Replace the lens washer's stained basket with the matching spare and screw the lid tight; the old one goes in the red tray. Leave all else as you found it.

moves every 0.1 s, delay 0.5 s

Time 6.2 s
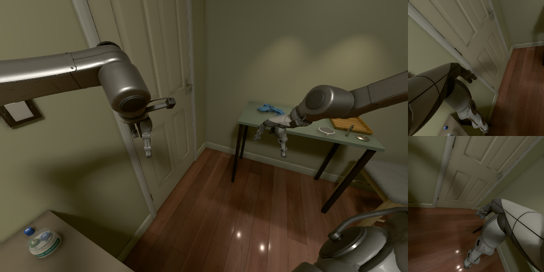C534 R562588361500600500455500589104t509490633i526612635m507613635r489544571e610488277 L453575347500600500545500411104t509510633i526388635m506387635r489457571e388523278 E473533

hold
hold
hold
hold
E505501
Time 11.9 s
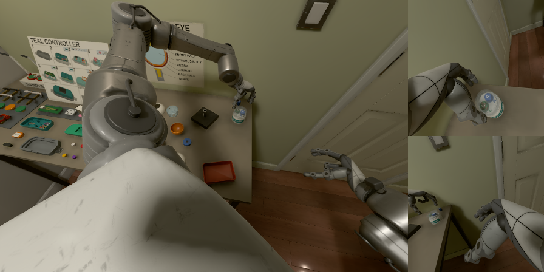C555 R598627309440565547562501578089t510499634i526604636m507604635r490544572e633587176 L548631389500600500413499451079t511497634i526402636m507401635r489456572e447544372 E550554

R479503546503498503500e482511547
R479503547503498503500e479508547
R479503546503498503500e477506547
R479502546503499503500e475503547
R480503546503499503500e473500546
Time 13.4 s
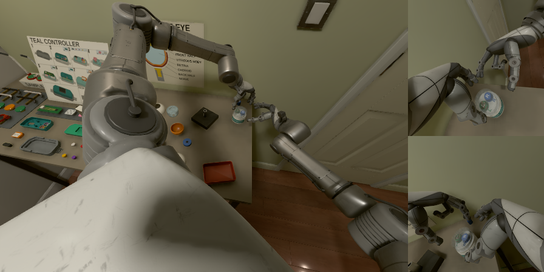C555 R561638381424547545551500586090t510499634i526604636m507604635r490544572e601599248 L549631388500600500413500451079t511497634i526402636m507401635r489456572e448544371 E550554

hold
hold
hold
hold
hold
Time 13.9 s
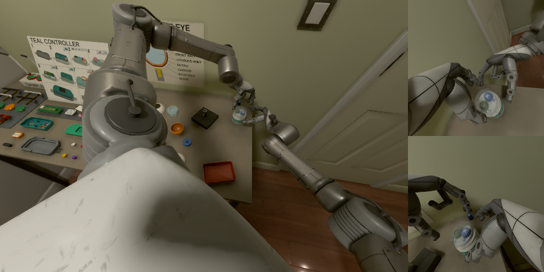C555 R558644383424547546552500586090t510499634i526604636m507604635r490544572e592603252 L549631388500600500413500451079t511497634i526402636m507401635r489456572e448544371 E550554

R500498497 L500498497
L500497496
R499498497
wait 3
R496502500t501503500i500498500m500497500 L499505498
R492506502t500506501i500499500m500498500 L498510498
R489509503t501521501i499491501m500490500r500500497 L498513498
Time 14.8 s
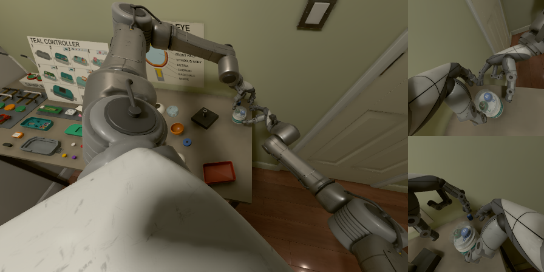C555 R558644383425547546552500585090t510499634i526604636m507604635r490544572e593603252 L549631388500600500413500451079t511497634i526402636m507401635r489456572e448544371 E550554

R487509504t500502500i500498500m500498500r500499500 L499513498t500499500m500502500
R488508504t500500499i500498499m500497500r500500501 L499512498t501496500i500503500m500505500
R489506503t499495499i500499499m500496500 L500509498m500505500
R491505503t500498500i500496500 L500507498t501496500i500503500m500505500
R493503502i500495500m500495500 L500506498t501496500i500503500m500505500e506503502
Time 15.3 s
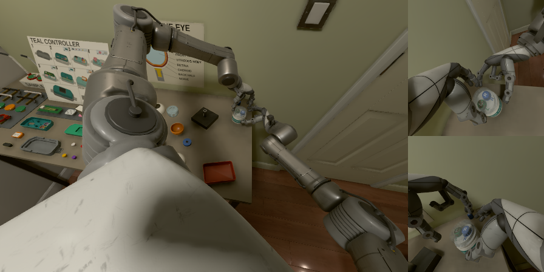C555 R556646384425547546552500586083t511503634i526602636m507602635r490544571e591603253 L548634388500600500413500451079t511497634i526402636m507401635r489456572e448545371 E550554

R495501500i500495500m500495500 L500504498t501496500i500503500m500505500
Ri500495500m500495500 Lt501496500i500503500m500505500
Rt500499500i500495500m500495500 Lt501496500i500503500m500501500
Ri500495500m500501500 Lt500501500i500504500
Ri500495500m500501500 Lt500501500i500504500
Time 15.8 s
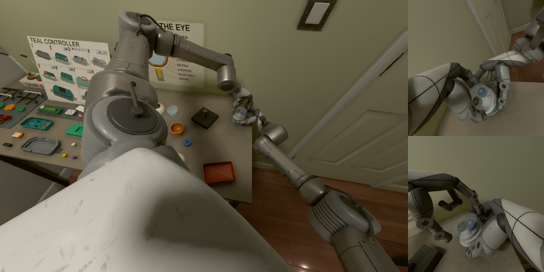C555 R550651387424547546552500586074t511505634i525596636m507594635r490544572e583605257 L548640388500600500413500451070t512492634i526405636m507408635r489456572e449549372 E550554

Rt501517499i500493499m500491498r500500498 Li500504500
Rt502536496i499484498m500482496r500500497 Lt500498500i500500499
Rt504549490i498477496m499477494r500500497 Lt501481498i499508499m500509498r500500498
Rt504548490r500500497 Lt503463493i498517498m500517496r500500497
Rt504549488i498475495m499475493r500500497 Lt504453487i498524496m499523494r500500497
R500498498t504549488r500500497 Lt504455487r500500497
Rt504549488r500500497 Lt504453486i498526495m499525493r500500497
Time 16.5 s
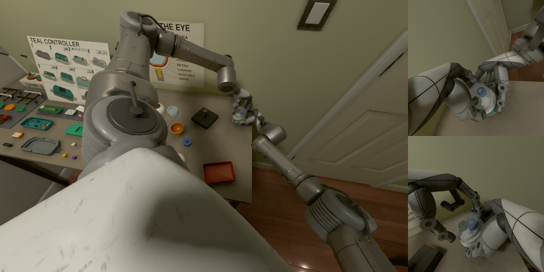C555 R549651387425547546552500585067t511505634i526588635m507589635r490544571e581605257 L548641387500600500413500451063t512491634i526411636m507411635r489456572e450548372 E550554

Rt504549488r500500497 L500499498500499500500t504453486m500525493r500500497
R500499498t504549488i497475495r500501497 L500499498500494500500t504453486r500499497
R500500498t504549488r500501497 L500499497500488500500t504453486i497526495r500499497
Rt504549488 L500499497500481500500t504452485r500499497
R500500498t504549488r499501498 L500499498500477500500t505452485r500499497
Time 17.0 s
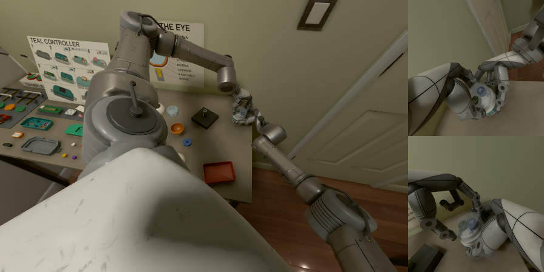C555 R550651387424547545552500586064t512508634i526587635m507588635r490544566e581605258 L548641387500600500413500451058t513486634i526412635m506413635r489456568e450549372 E550554

Rt504549489 L500499498501484500500t505452485
Rt504548489r500502499 L500499498501493500500t505452485r500499498
Rt504548489r500501500 Lt505452485
Rt504548489 Lt505452485
Rt504548489 L501499499500495500500t505452485
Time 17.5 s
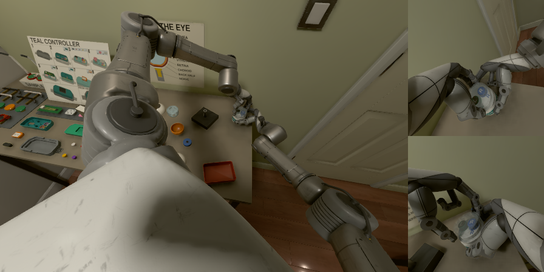C555 R550651387424547545551500586064t512508634i526587635m507588635r490545561e582604258 L548641387500600499422499438058t512487634i528413635m508413635r489455563e451550372 E550554

Rt504548489 L501499499500480500500t505452485
Rt504548489 L500499498500464500500t505451485m498524493
Rt504548489i497474495 L501499498501453500500t506451485
Rt504548489 L501498498501446501500t506452485
Rt504548489 L501498499501444501500t506452485
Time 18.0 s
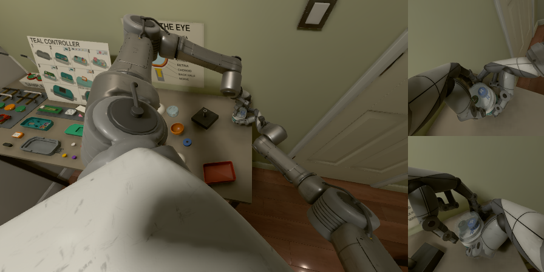C555 R549651387424547544550500586064t512508634i526587635m507588635r489547560e582603258 L548641387500600500430500429058t512487634i528413635m508413635r489454560e452551372 E550554

Rt504548489 L501499499501445501500t506452485
Rt504548489 L500499499501445501500t506452485
Rt503548489 L500499499500445501500t506452485e547508494
Rt503548489 L500499499500445501500t506452485e547492494
Rt503548489 L500499499500446501500t506452485e545487493
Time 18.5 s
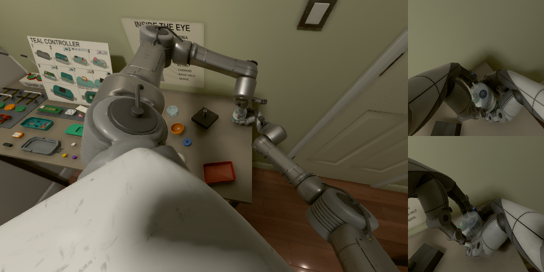C555 R550651388424547545551500586064t512508634i526587635m507588635r489547560e582604258 L548641388500600499488499401058t512487634i527413635m507413635r489454560e464558373 E550554

Rt503548489 L500499499500446501500t505452485e539488492
Rt503548489 L499498500500447501500t504463492i497519497m500518496e533492493
Rt503548489 L499498500500451501500t501487499i499506500m500506499
Rt503548489 L499498500501460500500t500500499i500499500m500499500
Rt503548489 L498499500500477500500t500501500
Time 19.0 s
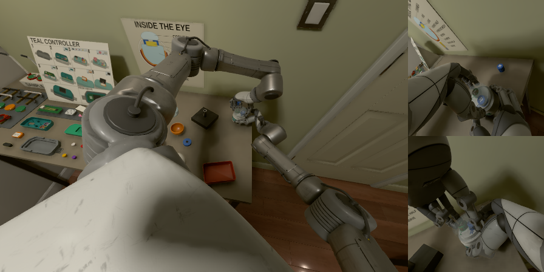C555 R549651388424547545552500586064t512508634i526587635m506588635r489547560e581604258 L548641387501600499579499438057t512487634i527413635m507414635r489454560e487563371 E550554

Rt503548489m500475493 L498499500500491500500
Rt503548489 Lt500499500i500499500m500499500
Rt503548489 Lt500501500i500497500m500497500
Rt503548489 Lt499504500i500494500m500493500r500501503
Rt503548489 Lt499507500i500491500m500491500r500501506
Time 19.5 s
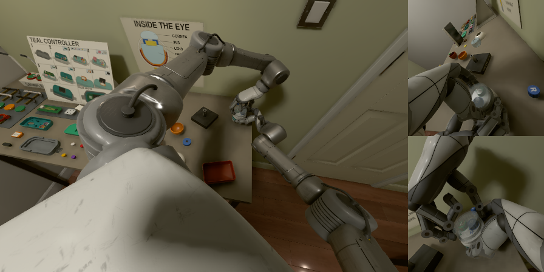C555 R549650388424547546552500586064t512508634i526587635m507588635r489547560e581604258 L548640387500600500597500525060t512489634i526412636m507412635r489454560e499561369 E550554

Rt503548489 Lt499504500i499494500m500494500r500501507
Rt503548489 Lt500501500i499498500m500499500r500501506
Rt503548489 L501498498500503500500i499502500m500502500r500501505
Rt503548489 L501498498500517500500i500502500r500501503e505492499
Rt503548488 L500499498500533500500r500501502
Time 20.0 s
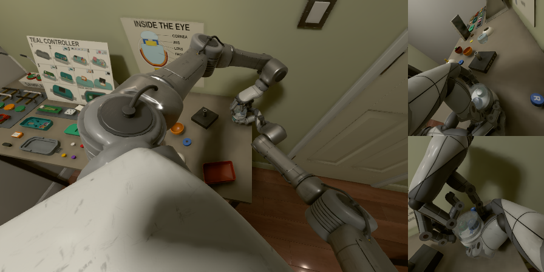C555 R549651388424547546552501585064t512508634i526587635m507588635r489547560e581604258 L548640388500600500595500532065t512491634i526410635m507409635r489454560e499562368 E550554

Rt503548488 L500499498500543500500t500500499
Rt503548489 L499499499500549500500t500499500
Rt503548489 L500498499501551500500
Rt503548489 L500498498501551500500
Rt503548488 L500498498500551500500
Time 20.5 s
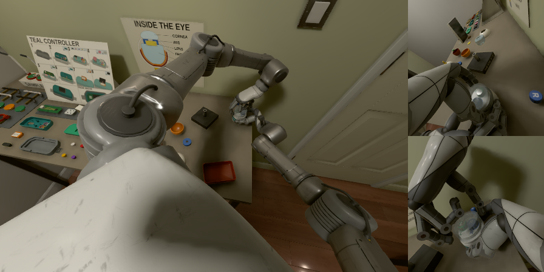C555 R549651388424547546552501585064t512508634i526587635m507588635r489547560e581604258 L548640387500600500598500521074t511494634i525404636m507404635r489456570e499560368 E550554

Rt503548488 L500498499500551500500
Rt503548489 L499498499500551500500
Rt503548489 L499499498500551500500
Rt503548489 L500499498500552500500
Rt503548489 L500498499500551499500e462486501
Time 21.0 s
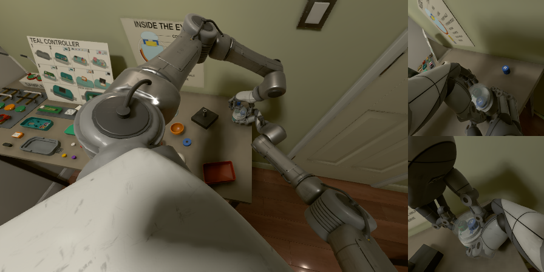C555 R549651388424547546552501585064t512508634i526587635m507588635r489547560e581605258 L548641388500600500577500436073t511493634i526405635m507404635r489457571e492550371 E550554

Rt503548488 L500498500499551499500
Rt503548488 L499499499499550499500t500498500i500501500m500502500
Rt503548489 L499500499499545499500t501495500i500505500m500505500e482487497
Rt503548489 L500500499499537499500m500505500
Rt503548489 L502497501500521499500t501495500i500505500m500505500
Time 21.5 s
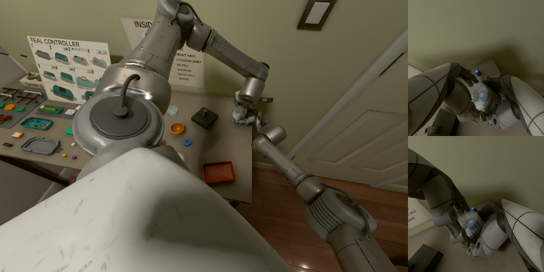C555 R549651388424547546552501585064t512508634i526587635m507588635r489547560e581604258 L548641387499600500488500401073t511493634i526405636m507404635r489457571e475540374 E550554

Rt503548488 Lt501496500i500505500m500500499
Rt503548488 Lt500501500i500505500m500498500
Rt503548489 Lt500497500i500501500m500502500
Rt503548489 Lt501490500i499504500m500507500r500500498
Rt503548489 L499500498499497500500t501482498i499507499m500510498r500500497
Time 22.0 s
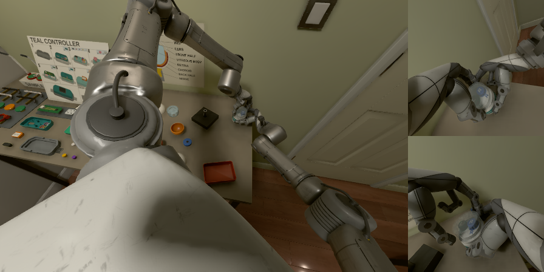C555 R550651388424547546552501585064t512508634i526587635m508588635r489547560e581604258 L548641387499600500416499446065t512489634i526408635m507408635r489457571e463532372 E550554

Rt503548488 L499500498499483500500t501480497i499509499m500508498r500500497
Rt503548488 L500499498500467500500t501480497i499510499m500509498r500500497
Rt503548489 L500498499501456500500t501481498i499511499m500510499r500500497
Rt503548489 L501498499501450500500t501481498r500500497e530514503
Rt503548489 L501498499501448501500t501481498r500499497
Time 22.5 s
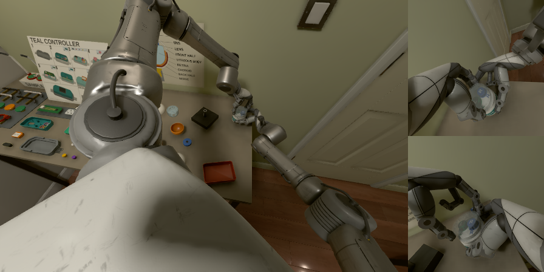C555 R550651388424547546552501585064t512508634i526587635m508588635r489547560e581604258 L548641388500600500413500451062t512489634i526411636m507410635r489457571e462531372 E550554

Rt503548489 L501498499501447501500t501480497r500499497
Rt503548489 L501498499501447501500t501479497r500499497
Rt503548489 L500498498501447501500t501479497i499509499
Rt503548489 L500497498501448501500t501479497r500499498
Rt503548489 L501497499500448501500t501479497r500498499
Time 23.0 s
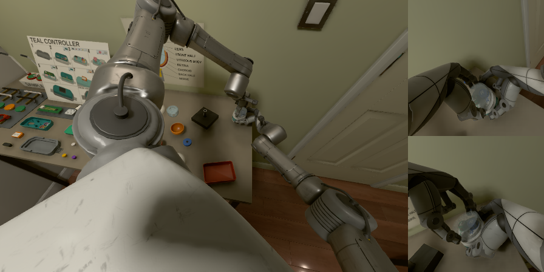C555 R550651388424547545552501586064t512508634i526587635m508588635r489547560e581604258 L548640388501600499458499409059t512487634i526412635m507412635r489457565e467538373 E550554

Rt503548489 L501497499500448501500t501479497
Rt503548489 L500497499500447500500t501479497
Rt503548489 L500497498500447500500t501479497
Rt503548489 L500497498500448500500t501480497e520517493
Rt503548489 L500497499500454501500t501480497e517509493
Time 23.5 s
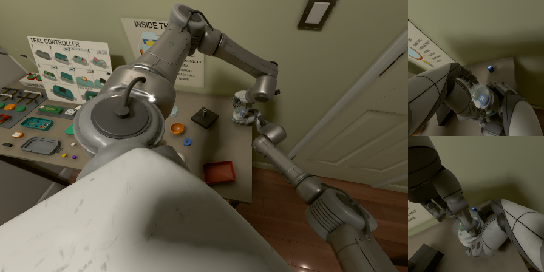C555 R549651388424547545552501586064t512508634i526587635m508588635r489547560e581604258 L548640388501600500553500415059t512487634i526413635m507413635r489455561e487547372 E550554

Rt503548489 L500497499500463500500t501480497
Rt503548489 L500497499501478500500t501479497
Rt503548489 Lt501480498
Rt503548489 Lt501480498
Rt503548489 Lt501480498
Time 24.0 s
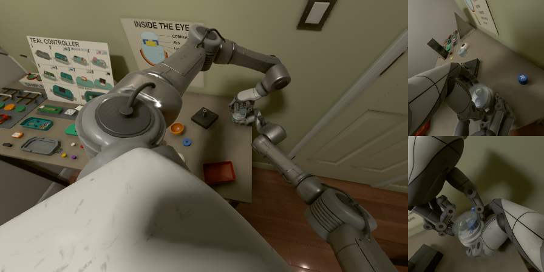C555 R549651388424547545552501586064t512508634i526587635m508588635r489547560e581604258 L548640387500600500600500497058t512487634i526412635m507413635r489454561e498557369 E550554

Rt503548489 Lt501485499i499507500m500507499
Rt503548489 Lt500495500i500503500m500502500
Rt503548489 Lt500501500i500500499m500499500
Rt503548489 Li500499500
Rt503548489 Lt500501500
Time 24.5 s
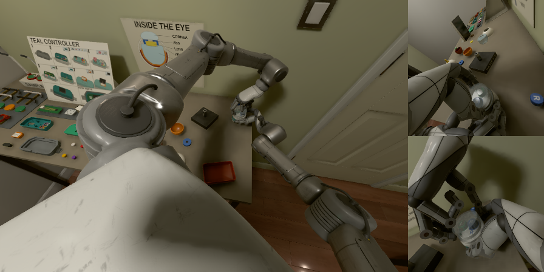C555 R549651388424547545552501586064t512508634i526587635m508588635r489547560e581604258 L548640387500600500595500532059t512487634i526412636m507412636r489454561e500559368 E550554

Rt503548489 Li500499500m500499500
Rt503548489 Lt500503500i500498500m500497500
Rt503548489 Lt499505500i500494500m500494500r500501503
Rt503548488 Li500495500r500502506
Rt504548488 Lt500502500r500503507
Rt504548489 Lr500501506
Rt504548489 Li499500500r500501504
Rt504548489 L500498498500502500500r500500503
Rt504548488 L500499498500516500500
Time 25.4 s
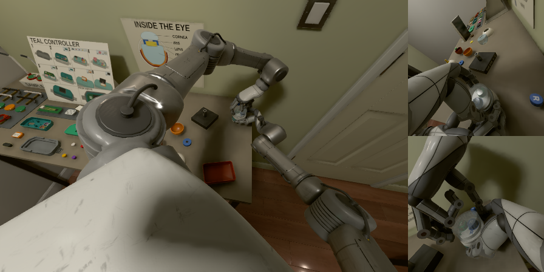C555 R549651388424547546552501585064t512508634i526587635m508588635r489547560e581605258 L548640388500600500595500532071t511493634i526406635m507406636r489454563e500559368 E550554

Rt504548488 L500499498500533500500m500501500
Rt504548489 L500498498500544500500
Rt504548489 L499498499500549500500
Rt504548488 L499499499500551500500
Rt504548488 L500499498500551500500
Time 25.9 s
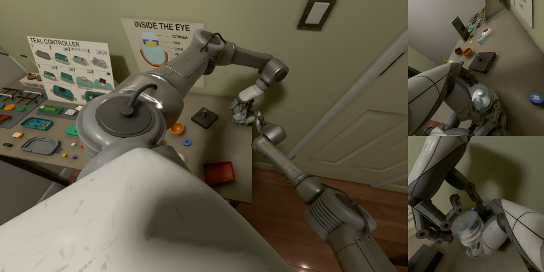C555 R549651388424547546552501585064t512508634i526587635m508588635r489547560e581605258 L548640388500600500596500527073t511493634i525405635m507404636r489457571e500559368 E550554

Rt504548489 L500499498500551500500
Rt504548489 L500499498500551500500
Rt504548489 L500498499500551500500
Rt504548488 L499499499500550500500e469482503
Rt504548488 L499499499500551499500
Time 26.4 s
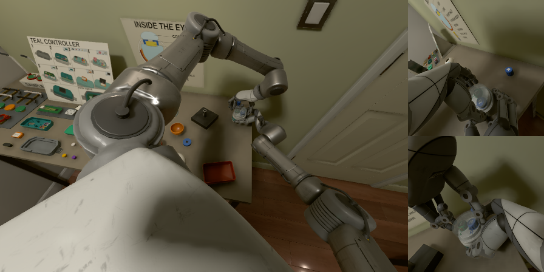C555 R549651388424547546552501585064t512508634i526587635m508588635r489547560e581605258 L548640388500600500582500443072t511493634i525405635m507405636r489456571e495550371 E550554

Rt504548489 L500499498500551499500
Rt504548489 L499498499500551499500
Rt504548489 L499499499499550499500t500499500i500502500m500502500
Rt504548489 L499499499499545499500t501496500i500505500m500505500e484488498
Rt504548489 L500499500499536499500i501505500m500505500
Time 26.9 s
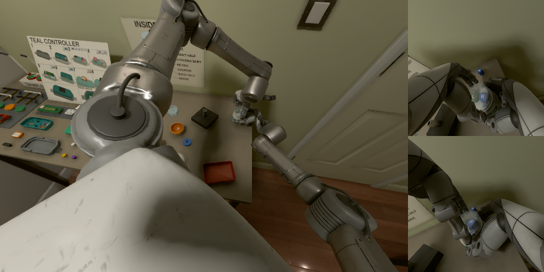C555 R549651388424547546552501585064t512508634i526587635m508588635r489547560e581604258 L548640388499600500498500400072t511493634i525405635m507405636r489456571e481539373 E550554

Rt504548489 L501498501500521499500t501496500i500505500m500500499
Rt504548489 L501498501t501496500i500499500
Rt504548489 L500499500499500499500t501496500i500498500
Rt504548489 Lt500494500i500504500m500504500r500500499
Rt504548489 Lt501487499i500509500m500508500r500500497
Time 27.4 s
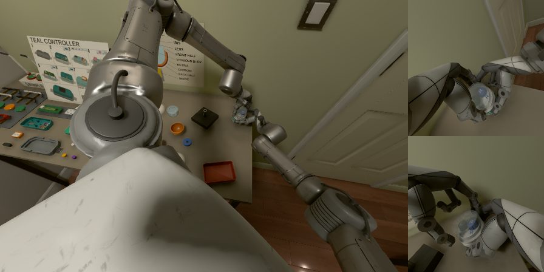C555 R550651388425547546552501585064t512508634i526587635m508588635r489547560e581605258 L548641387499600500419499441067t512491634i525408635m507408636r489456571e464533372 E550554

Rt504548489 L500499498500497500500t501481498i499511499m499510499
Rt504548489 L500500498500483500500t501482498r500500497
Rt504548489 L500499498500467500500t501480497i499511499m500509498r500500497e504517503
Rt504548489 L500498499500456500500t501480497r500500497
Rt504548489 L501498499501450500500t501480497r500499497
